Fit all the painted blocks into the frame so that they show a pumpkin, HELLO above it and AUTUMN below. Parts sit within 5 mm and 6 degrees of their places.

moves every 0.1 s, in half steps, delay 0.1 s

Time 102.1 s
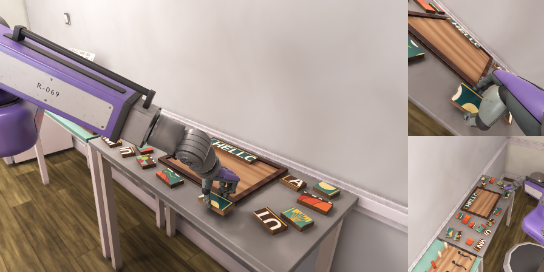C523 R516613421500600500568500573046t515515622i524576623m506577623r492528567l483530558e477553400

R559462576
R573474594501504499500r500501498
R578486602501504499500
R581494605501504499500
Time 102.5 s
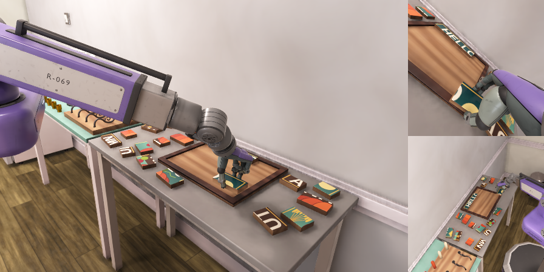C523 R529608438500600499570501571046t515515622i524576623m506577623r492528565l483531557e489549414

R581498605501504499500r500501497
R581500605501504499500
R581504605501504499500
R581510608
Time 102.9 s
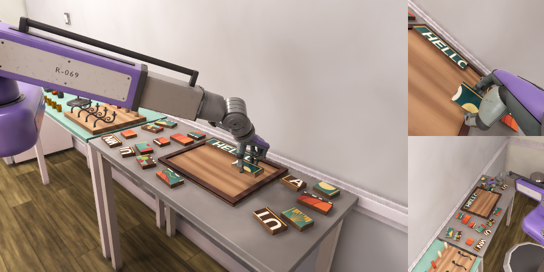C523 R545608459499600499572501570046t515515622i524576623m506577623r492529564l483531557e505550432

R577516601501504499500
R570524591
R555526572
R538524549
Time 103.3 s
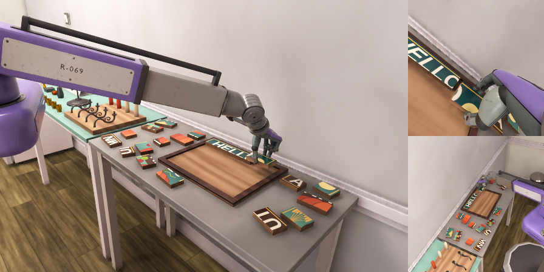C523 R559612476499600499573501568046t515515622i524576623m506577623r492529564l483531557e518555448

R519516526
R508508509501502499500
hold
hold
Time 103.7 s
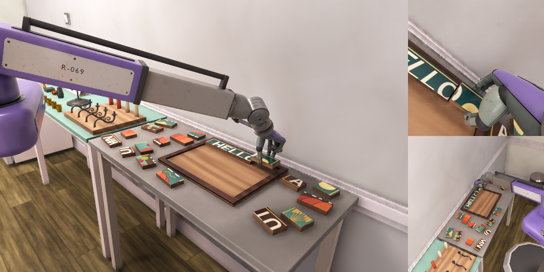C523 R561615480500600500573500568046t515515622i524576623m506577623r492529564l483531557e521557451

hold
hold
hold
R499496496
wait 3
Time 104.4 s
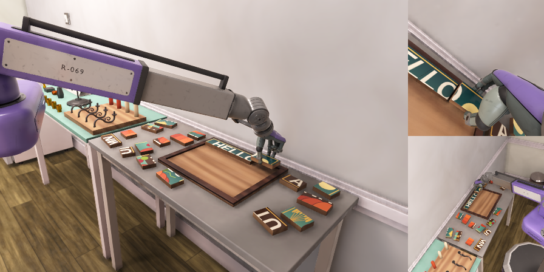C523 R561615480500600500573500568046t515515622i524576623m506577623r492529564l483531557e521557451

R500504500499500499500
R500512500497500497500
R500520500
R499520499
R497512500
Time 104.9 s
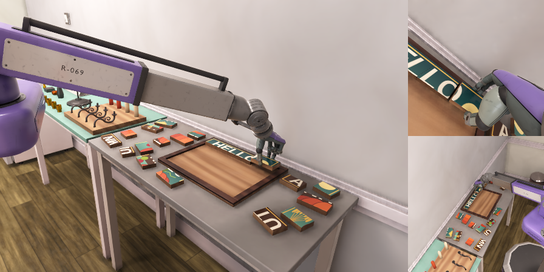C523 R562618480501600499573500568046t515515622i524576623m506577623r492529564l483531557e521560451

R494504503500500497500
R496502501503500494500
R496504498504500493500
R497506497507500493500
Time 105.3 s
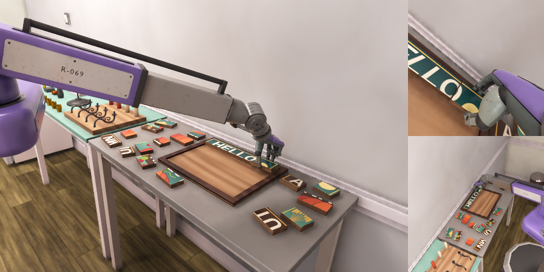C523 R561619480503600500573498568046t515515622i524576623m506577623r492529564l483531557e519562451

R497504497509500492500t501510499i500495500m500495499
R500502500t500503500i500498500m500498500r500500499
R503500503t500499500i500501500m500501500r500500501l499500500
Rr499500500l500500499
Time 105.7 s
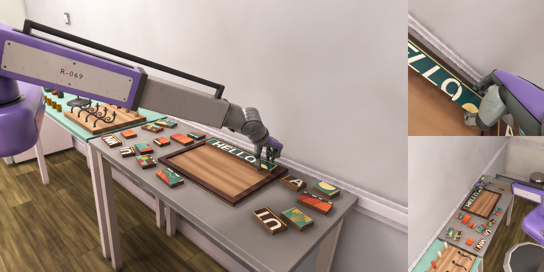C523 R561620481507600504573492568048t515514622i524576623m506577623r493529564l483531557e518564450

R501498501i500501500m500501500r500500499l501500500
Rt500499500i500501500m500501500r500500499l501500500
Rt500497500i500503500m500503500
R497496497t500495500i500504500m500504500
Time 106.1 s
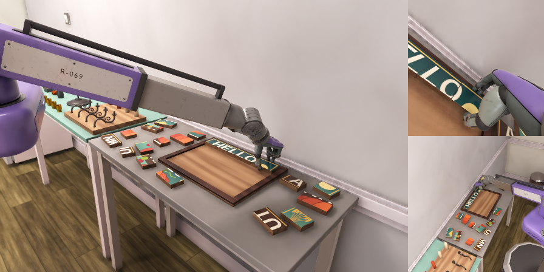C523 R562620481507600504573492568050t515513622i524578623m506578623r493529564l483531556e518564450

R494496494t500497500i500504500m500504500r500500502l500500502
Rt500500499i500503500m500503500r499501507l500500505
Rt500502500r499501506l500501510
Rt500502500l500500506
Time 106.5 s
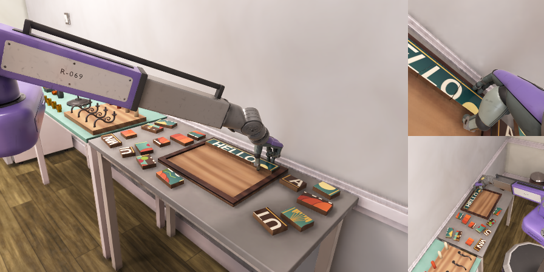C523 R561620481507600504573492568057t515510622i524582623m506583623r492529568l483531559e517564450

Rr500500505l500500506
Rr500500505l500500505
R499488499
R499474499r500501503
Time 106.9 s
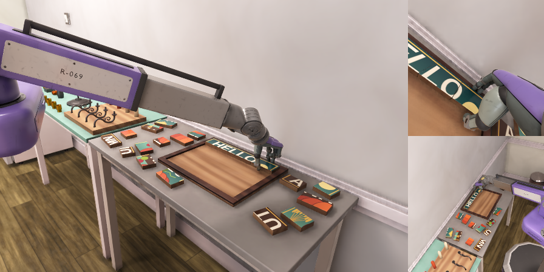C523 R561620481507600504573492568057t515511622i524583623m506583623r492530575l482531567e517563450

R494460503l500501502
R484454512l500501502
R467454532500496500500t500499500i500501500m500501500l500501502
R444460557501494501500l500501502
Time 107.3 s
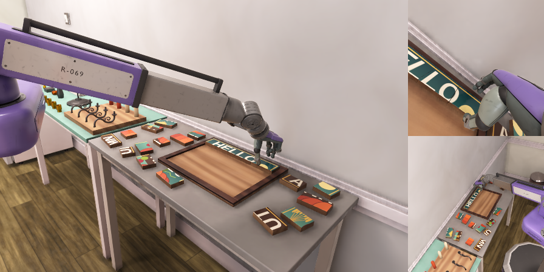C523 R560613482507600504573492568056t515512622i524583623m506583623r492531577l482532569e515556452

R423470579500492503500
R409480595500492503500i500501500
R401488602499490501500
R397494607499490501500r499500500
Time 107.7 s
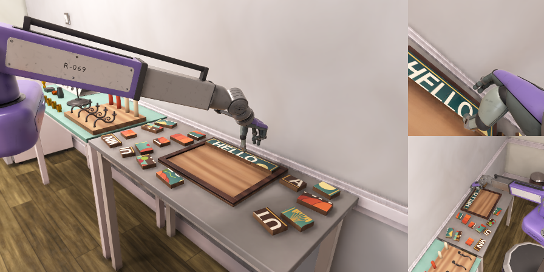C523 R547608495506600504570493571058t515511622i524584623m506584623r492531578l482532570e505553461

R397496607500490503500
R397498607500490503500
R397498607500488503500
R399498605500488503500
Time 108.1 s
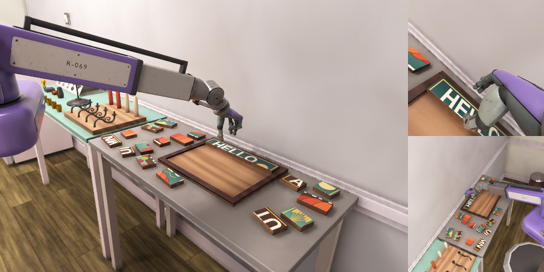C523 R525608519505600503565495576058t515511622i524584623m506584623r491531578l482532570e486552482

R399496605500488503500
R397496607500490503500
R397498607500490503500
R399498605500490503500
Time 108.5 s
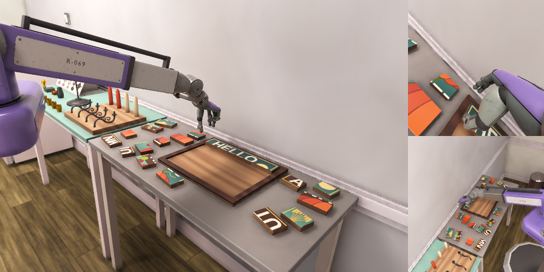C523 R505608540503600502559497581058t515511622i524584623m506584623r491531578l482532570e471551499

R399498605500490503500
R397496607500490503500
R397502607500488503500
R397508604500488503500
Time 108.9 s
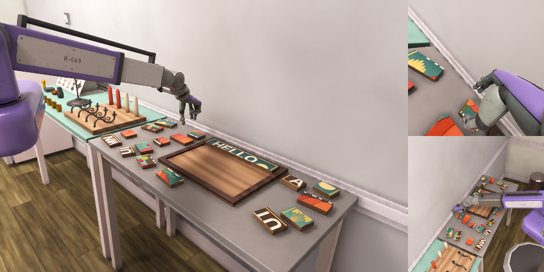C523 R485608561502600501554498584058t515511622i524584623m506584623r491531578l482532570e457551517

R403518598500490503500
R410526591500492503500
R430528572499492501500
R451524550
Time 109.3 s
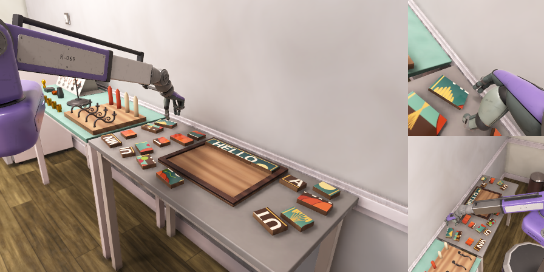C523 R469611577501600500549499587058t515511622i524584623m506584623r491531578l482532570e447554529

R474514525
R490504510
R497498500501498501500
R500498497
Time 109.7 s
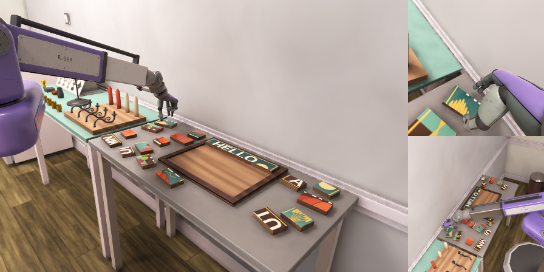C523 R462615585500600500547500588058t515511622i524584623m506584623r491531578l482532570e443557536

hold
R500500500
R499510499
R497522497500498500500
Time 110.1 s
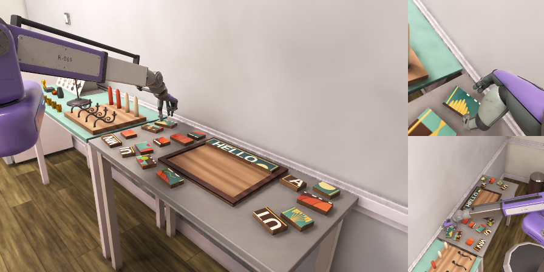C523 R462615585500600500546500589058t515511622i524584623m506584623r491531578l482532570e443557536

R499530496500496500500
R500532497t500502500i500499500m500498500
R500526497t500505500i500496500m500495500
R499518499t500505500m500495500
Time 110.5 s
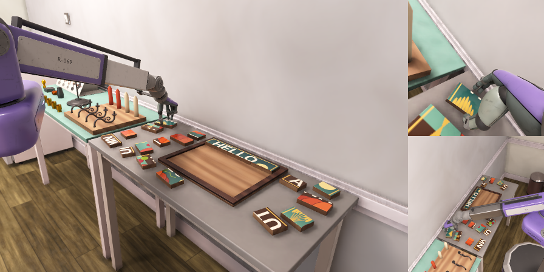C523 R462621584500600500544500590057t515511622i524584623m506583623r491531578l482532570e443563536

Ri500496500m500495500
Rt500502500i500496500m500494500
Rt500499500i500496500m500498500
Rt500497500i500495500m500500499
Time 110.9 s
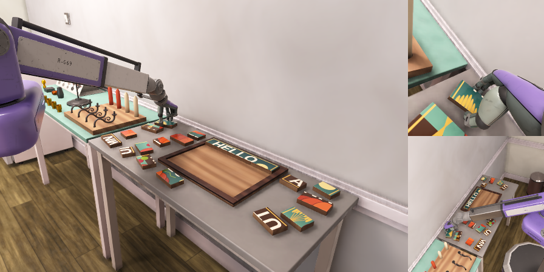C523 R462623584500600500544500590049t515514622i524579623m506578623r491531578l482532570e443564536

Ri500495500
Rt500503500i500499500m500497500
Rt500510499i499499500m500495500r500500498l501500499
Rt501515498i499497500m500493499r501499496l502499496
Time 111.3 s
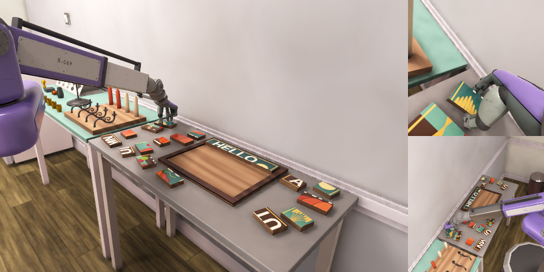C523 R462623584500600500544500590049t515513622i524576623m506577623r491531578l482532570e443564536

Ri499495499m500494498
Rt501514498i500492499m500492498r500499496l502499496
Rm500491498r500499496l502499496
R500490497r500499496l501499496
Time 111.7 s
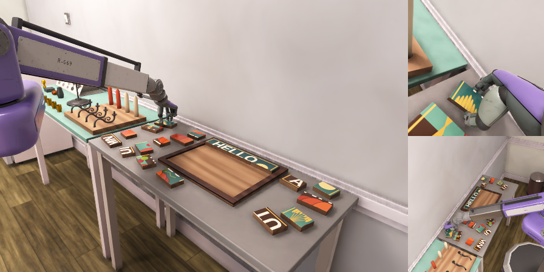C523 R462623584500600500544500590046t515515622i524576623m507576623r492530574l483531566e443564536

R500474497r500499496l501499496
R504458493i499494500r500499496l501500496
R510444485500502500500r500499496
R525442465500504500500r500499496l500500498
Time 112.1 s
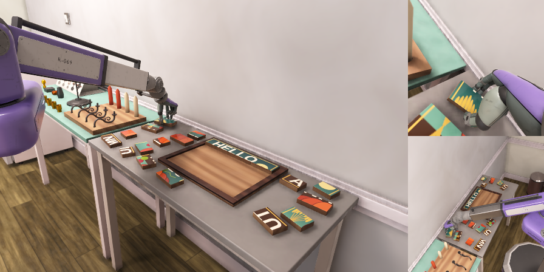C523 R462618584500600500545500590046t515515622i524576623m507576623r492529570l484530560e444558535

R540446440500508500500r500499496l500500498
R556460419500512500500
R567474405500514500500
R573486397500514500500r500500497l500501499
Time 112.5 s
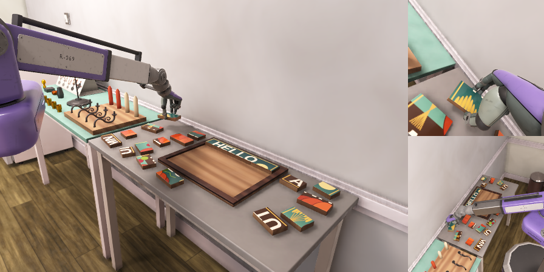C523 R471609572500600500550500587046t515515622i524576623m507576623r492528567l483530558e450551523

R575494393500514500500
R576496391500514500500
R576498391499516499500
R576498391499516499500
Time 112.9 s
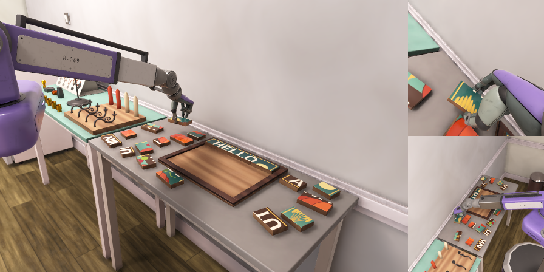C523 R485608552499600501558500582046t515515622i524576623m507576623r492528565l483531556e459550505

R576498391499514499500
R576502394499514499500
R576508391499514499500
R573516397500514500500
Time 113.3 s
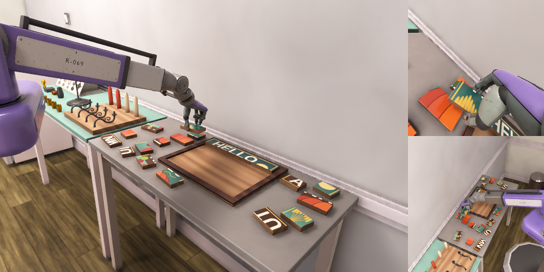C523 R500608531500600500566500575046t515515622i524576623m507576623r492528565l483531556e469551488

R564524408500514500500
R551526426499510499500
R535522447499508499500
R519514471
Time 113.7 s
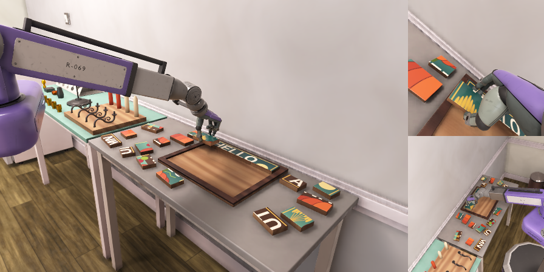C523 R511612516500600501571500571046t515515622i524576623m507576623r492528565l483531556e475554479

R507506487
hold
hold
hold
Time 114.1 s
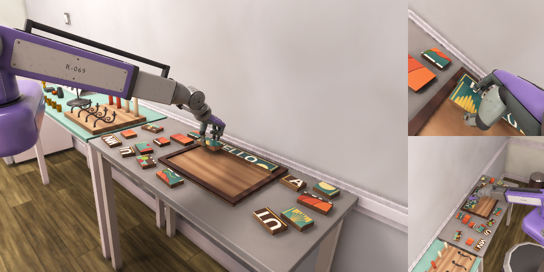C523 R513615513500600500572500569046t515515622i524576623m507576623r492528565l483531556e477556476

R497508497506502492500
R494520497515502483500
R492524494520502478500
R492520494520502478500
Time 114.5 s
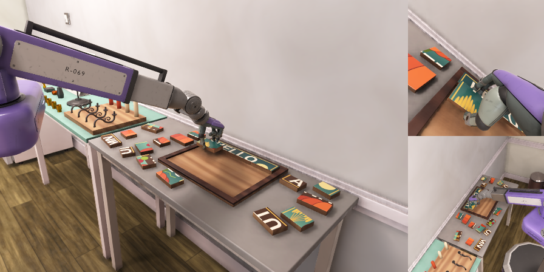C523 R513618513509599507572489568046t515515622i524576623m507576623r492528565l483531556e473561473

R496512498515502483500
R498506504t501511498i500495499m499494499r500501499
R500502506503500497500t500504500i500498500m500498500r500500499
R500500503t500499500i500501500m500501500r500499500
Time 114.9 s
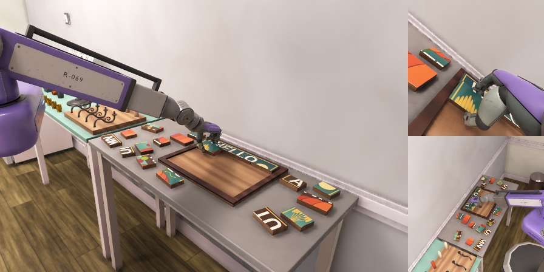C523 R513620513516598514572479566047t515514622i524576623m506576623r492528565l483531556e469565472

Rr500499500
Rt500499500i500501500m500501500
R500498500i500501500m500501500
Rt500497500i500503500m500503500
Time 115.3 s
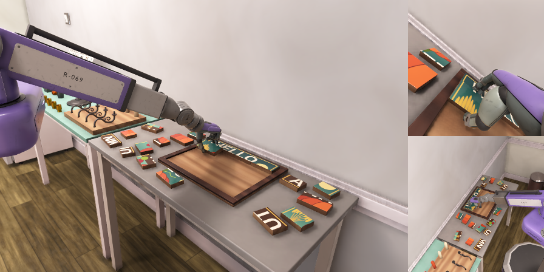C523 R513620514516598514572479566050t515513622i524577623m507577623r492527565l483531556e469565472

R497496497t501495500i500506500m500507500r500500503l500499504
R494496494t500497500i500507500m500505500r499502508l500500505
Ri500504500r499502507l499501510
Rt500502500
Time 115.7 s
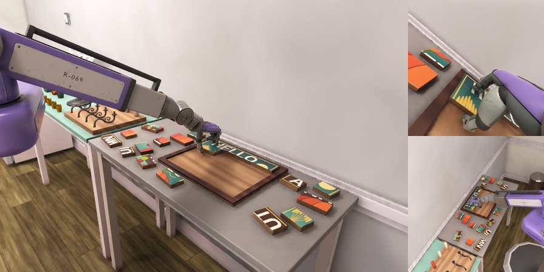C523 R512619513516598514572479566060t515509622i524584623m507583623r492528570l483530560e469565471

Rt500503500i500499500r500501503l500500503
Rr500501503l500501502
Rr500501503l500501502
R500488497
R500474497r500501503l500501504
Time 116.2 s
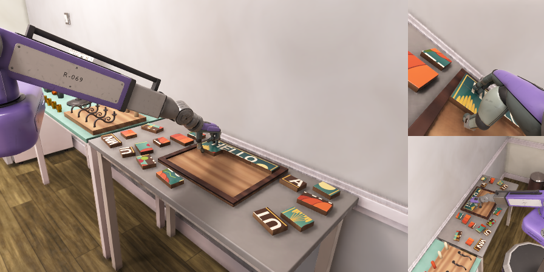C523 R512619513516598514572479566057t515512622i524583623m507583623r492530576l482532567e469565471

R499462501500494500500
R497462508499486501500
R492466521497470503500t500496500i500505500m500505500
R486470538494450506500t500492499i500508499m500508500
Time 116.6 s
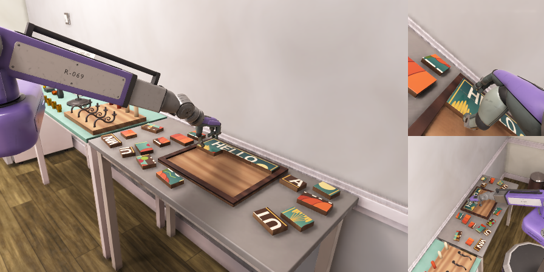C523 R511612515514598514566480573058t515511622i524584623m507584623r492531578l482533570e470559471

R482476556493430507500t500491500i500508499m500509500
R480482569491414505500
R478490576490406504500t500497500
R476494579490402504500
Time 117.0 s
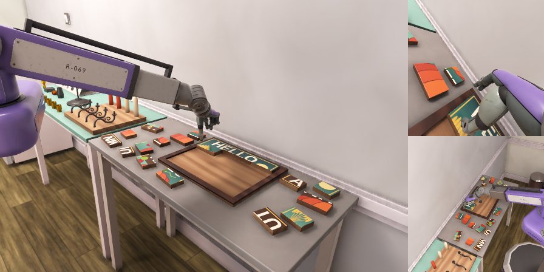C523 R507609527504599512521487597074t515503622i524592622m507592623r492531579l482533570e484555479

R476500579489402503500
R474506577487402501500
R476514573489408500500
R476522565490418498500
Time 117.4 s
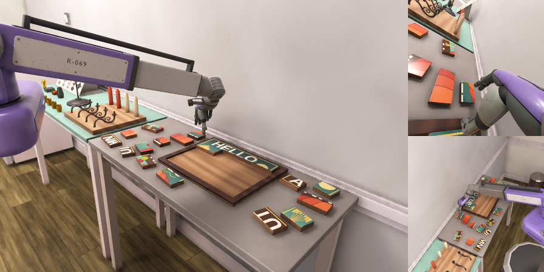C523 R502610542499600504459496591075t515503622i524592622m507593623r492531579l482533570e499554501

R480524552492434497500
R485520536494454497500
R493512518499474499500
R496506507500488500500
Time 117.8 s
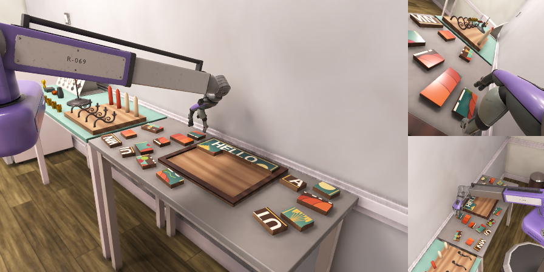C523 R500615550500600500430500572075t515503622i524592622m507593623r492531579l482533570e504557516

hold
hold
hold
R499510499
R499522499
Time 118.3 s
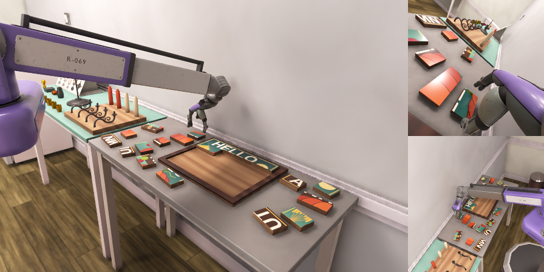C523 R500616550500600500429500571075t515503622i524592622m507593623r492531579l482533570e504558517

R499532499
R499530499t500502500i500498500m500498500
R499524499t500505500i500495501m500495500
R499516499
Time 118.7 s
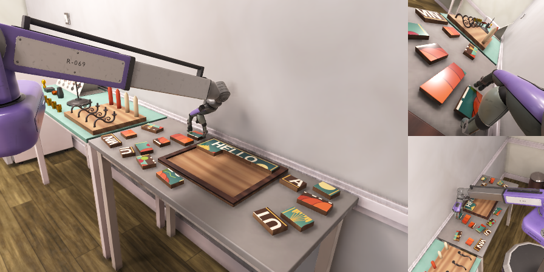C523 R499622550500600500429500571071t515504622i524590623m507591623r492531579l482533570e504564517

Rt500504500i500493500m500495500
Rt500503500i500496500m500495500
R500498497t500498500i500502500m500495500
Rm500499500
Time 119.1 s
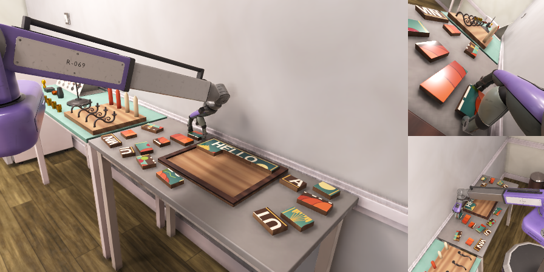C523 R499623550500600500429500571065t515506622i524586623m507586623r492531579l482533570e504565517

Rt500504500i499496500m500498500r500500499
Rt500511499i499492500m500497499r500499496l501499498
Rt501513499i499491500m500494499l501499496
Rm500493499r500499496l502499496
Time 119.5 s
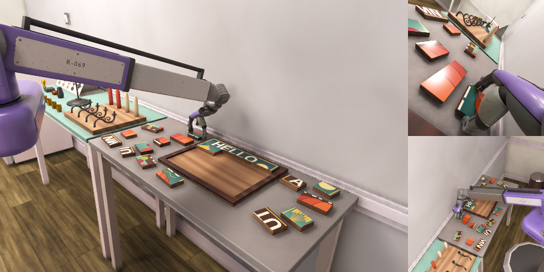C523 R499623550500600500429500571063t515507622i524585623m507586623r492530576l482532568e504565517

Rt501512499i500492500m499491499r500499496l502499496
Rt500512499r500499496l501500496
Rr500499496l501499496
R499490499m500492499r500499496l501499496
